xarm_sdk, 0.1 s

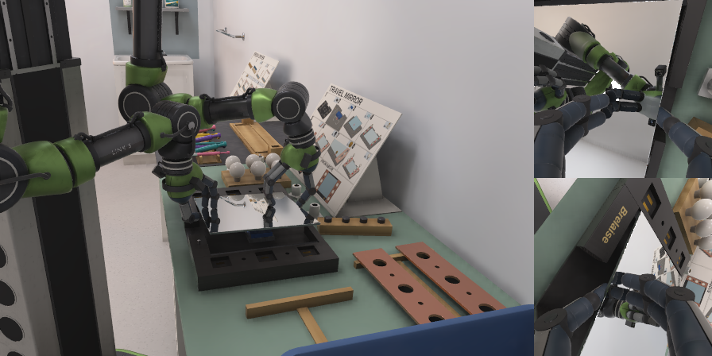R 215 145 69, 14 62 -77, 15 75 64, 11, tips 0 -20 144, 12 7 144, -12 10 145. L 366 235 69, -29 -20 -94, 78 51 -35, 50, tips 0 42 145, 12 -24 145, -12 -27 145. Base. Camera 615 -682 505, -28 89 -37, 95 31 3
right.set_servo_cartesian([215.2, 144.9, 68.9, 140.2, 0.4, 168.1])
right.set_gripper_position(77)
right.move_thumb(0.0, -19.9, 144.1)
right.move_index(11.5, 7.1, 144.4)
right.move_middle(-11.5, 10.1, 144.7)
left.set_servo_cartesian([366.3, 235.1, 69.2, -159.5, 0.7, 123.6])
left.set_gripper_position(338)
left.move_thumb(0.0, 42.1, 145.3)
left.move_index(11.5, -23.8, 144.7)
left.move_middle(-11.5, -26.7, 145.0)
base.move(0.0, 0.0, 0.0)

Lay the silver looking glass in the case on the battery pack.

right.set_servo_cartesian([210.0, 154.9, 58.3, 140.5, 0.2, 168.4])
right.set_gripper_position(0)
right.move_thumb(0.0, -9.3, 140.6)
right.move_index(11.5, 6.4, 144.0)
right.move_middle(-11.5, 3.6, 142.7)
left.set_servo_cartesian([357.8, 243.0, 57.6, -160.0, 0.3, 123.5])
left.set_gripper_position(236)
left.move_thumb(0.0, 29.7, 143.4)
left.move_index(11.5, -23.9, 144.6)
left.move_middle(-11.5, -23.7, 144.9)
base.move(-0.2, 0.0, 0.0)
